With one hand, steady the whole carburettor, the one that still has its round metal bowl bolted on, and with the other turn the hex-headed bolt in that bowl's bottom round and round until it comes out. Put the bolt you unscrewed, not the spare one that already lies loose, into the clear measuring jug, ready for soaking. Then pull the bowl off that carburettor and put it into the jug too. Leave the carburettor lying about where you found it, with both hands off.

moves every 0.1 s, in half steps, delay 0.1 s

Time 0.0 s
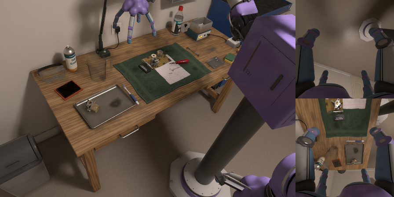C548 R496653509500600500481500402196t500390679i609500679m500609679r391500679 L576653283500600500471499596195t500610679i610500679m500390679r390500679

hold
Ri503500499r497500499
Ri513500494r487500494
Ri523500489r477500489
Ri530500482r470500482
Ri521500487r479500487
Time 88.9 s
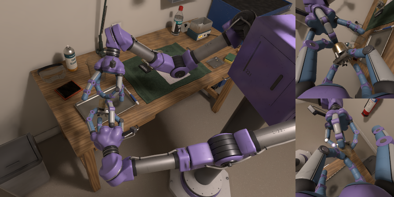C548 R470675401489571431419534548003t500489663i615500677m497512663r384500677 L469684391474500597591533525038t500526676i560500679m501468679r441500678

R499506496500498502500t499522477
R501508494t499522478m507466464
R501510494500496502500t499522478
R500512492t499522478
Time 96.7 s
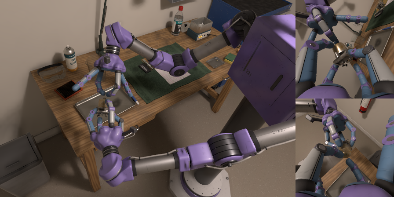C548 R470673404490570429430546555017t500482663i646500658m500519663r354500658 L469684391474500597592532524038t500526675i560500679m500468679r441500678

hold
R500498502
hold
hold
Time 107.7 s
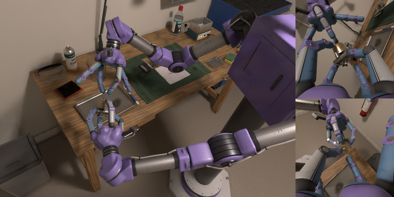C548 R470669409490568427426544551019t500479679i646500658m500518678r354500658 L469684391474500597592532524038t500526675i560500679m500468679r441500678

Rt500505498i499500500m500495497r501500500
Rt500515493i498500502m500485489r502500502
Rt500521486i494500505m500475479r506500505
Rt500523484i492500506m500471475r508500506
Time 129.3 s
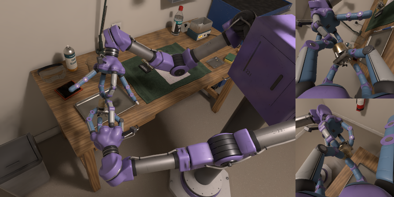C548 R470675402491566426451562561010t500486663i645500658m500515663r357500660 L469684391474500597592532524038t500526675i560500679m500468679r441500678

Rt500505500m500495500
Rt500499500m500498500
R500502498t500508492i499500501m500486488r498500498
R501506494t500517484i495500504m500475475r501500501
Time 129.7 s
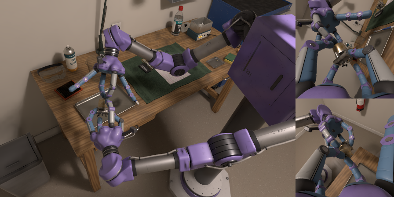C548 R470675402491566426451562561004t500488664i645500658m500511664r358500661 L469684391474500597592532524038t500526675i560500679m500468679r441500678

R500508490t500524477i492500507m500467464r505500504
R499512488i492500506r507500505
R499514486i492500506r508500506
R500516484t500524478i492500506r508500506
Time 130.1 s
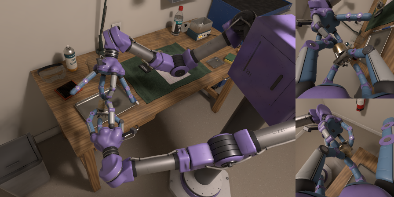C548 R469676401491566426451562561004t500488663i636500666m499512663r365500667 L469685390474500597592532524038t500526675i560500679m498468679r441500678

R500518482i492500505r508500505
R499518480i493500505r504500502
R500516482
Ri496500502r504500502
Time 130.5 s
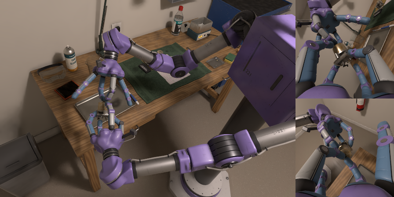C548 R469678399491566426451562561004t500488663i628500672m499512663r373500672 L469686388474501596592532525038t500526675i560500679m496468679r441500678

Ri501500499r507500504
R502512489i502500499r507500504
Ri498500501r505500502
Ri497500501r503500501
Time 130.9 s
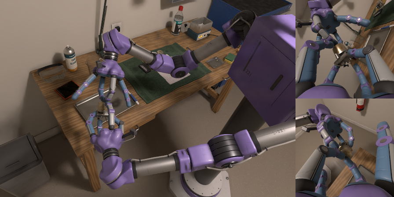C548 R469678399491566426451562561004t500488663i628500672m499512663r379500675 L469686389474501596592531525038t500526675i560500679m495468679r441500678

R502510489i499500500r503500501
R503506493i497500501r504500501
R504502499i495500503r503500501
R503498503
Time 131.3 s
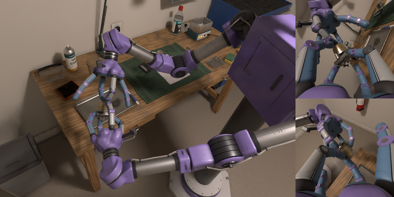C548 R469677400491566426451562561004t500488663i623500674m499512663r384500677 L469686389474500597592532525038t500526675i560500679m496468679r441500678

R503496505i496500502
R501494506
R502494508
R501494506
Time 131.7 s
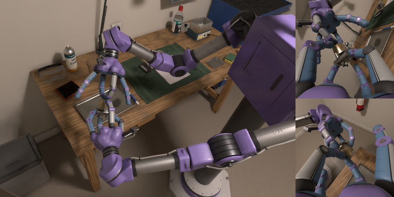C548 R470676401491566426451562561004t500488664i618500676m499512664r384500677 L469684390474500597592532524038t500526675i560500679m498468679r441500678

R501496506t500524477i499500500
hold
Ri498500500
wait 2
Rt500513489m500480484
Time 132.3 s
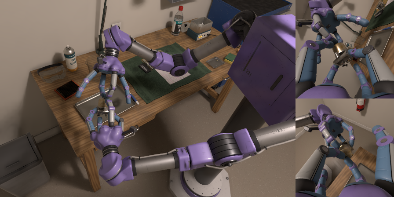C548 R470675402491566426451562561004t500488664i616500677m499512664r384500677 L469684391474500597592532524038t500526675i560500679m499468679r441500678

Rt500500499i501500500m500499500
Rt500498500m500502500
Rt500496500m500505500
Rt500493500i508500496m500507500r491500496
Rt500496499i518500490r481500490
Ri520500488m501502499r480500488
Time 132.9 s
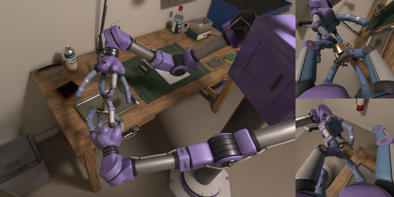C548 R470675402491566426451562561012t500484664i618500676m499516664r382500676 L469684391474500597592532524038t500526675i560500679m499468679r441500678

Ri518500488r484500489
R500498500500502498500i512500491r488500491
R498496502499504494500i507500494r491500493
R497496503499506494500i504500496
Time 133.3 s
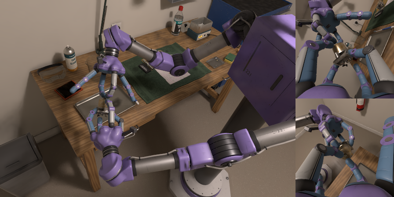C548 R470675402491566426452563561016t500482663i642500661m500517663r360500662 L469684391474500597592532524038t500526675i560500679m499468679r441500678

R497496503499506494500
R498498502499504496500r499500499
Rr499500499
hold
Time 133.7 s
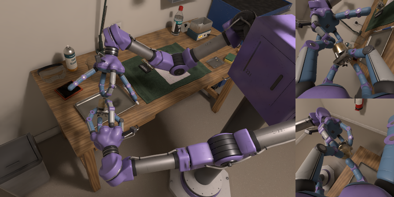C548 R469674403491566425457565563016t500482663i645500658m500517663r355500658 L469684391474500597592532524038t500526675i560500679m499468679r441500678

hold
R500500498502500500500
R499502496504500499500
R501502496
R501502496
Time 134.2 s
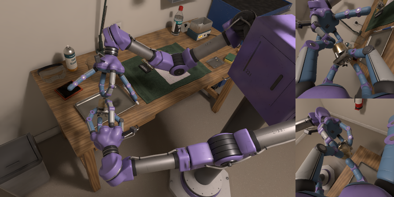C548 R469674403491567426457564563016t500482663i646500657m500517663r354500658 L469684391474500597592532524038t500526675i560500679m499468679r441500678

R500502498
hold
hold
hold
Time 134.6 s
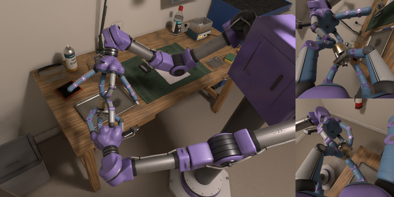C548 R469675402491567427457564564016t500482663i646500657m500517663r354500658 L469684391474500597592532524038t500526675i560500679m499468679r441500678

Rt500505500m500495500
hold
Rt500505500m500495500
Rt500505500m500495500
Rt500500499m500495500
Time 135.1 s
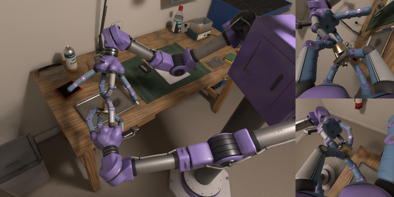C548 R469675402491567427457564564006t500487663i646500657m500512663r354500658 L469684391474500597592532524038t500526675i560500679m499468679r441500678

Rt500501499m500499499
R500502498502500500500t500510492i497500503m500486488r503500503
R499504494t500519484i494500505m500476475r507500506
R498508490502498498500t500524477i492500506m500467464r507500506
R499512488501496496500t500524478i492500506r508500506
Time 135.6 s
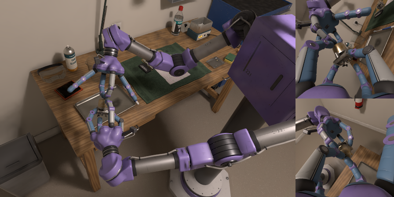C548 R469675402492568427457564564004t500488663i643500660m500512664r357500660 L469684390474500597592532524038t500526675i560500679m499468679r441500678

R498516484501496496500i492500506r508500506
R499518480501496496500i492500505r508500506
R499520478503496495500i492500505r508500505
R499524476503496495500i492500505r508500505
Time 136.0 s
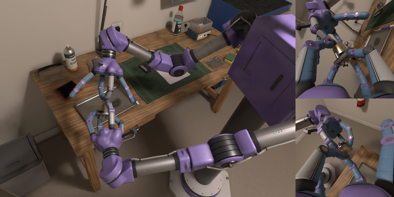C548 R469677400495569427457564564004t500488663i633500667m500512663r367500668 L469686389474501596592532525038t500526675i560500679m497468679r441500678

R501524475i492500505r507500504
R502526475501496496500i492500504r507500504
R503524477i492500504m500466465r506500503
Ri493500504r505500502
